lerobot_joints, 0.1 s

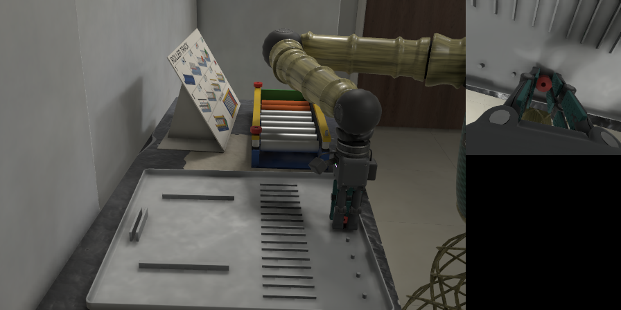R joints 90 22 88 128 -92 -89 108, 475 86 788, 1 0 -100, -5 -100 0, 25. Torso joints 484. Base. Camera 720 989 1335, -1 -91 -41, -100 1 1
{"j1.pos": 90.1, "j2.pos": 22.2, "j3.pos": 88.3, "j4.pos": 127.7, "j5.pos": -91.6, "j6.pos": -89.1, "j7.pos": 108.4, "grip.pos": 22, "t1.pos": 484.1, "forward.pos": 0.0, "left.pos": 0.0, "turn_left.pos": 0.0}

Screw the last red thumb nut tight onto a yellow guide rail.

{"j1.pos": 91.0, "j2.pos": 22.1, "j3.pos": 88.7, "j4.pos": 127.7, "j5.pos": -90.5, "j6.pos": -89.2, "j7.pos": 108.5, "grip.pos": 0, "t1.pos": 484.3, "forward.pos": 0.0, "left.pos": 0.0, "turn_left.pos": 0.0}
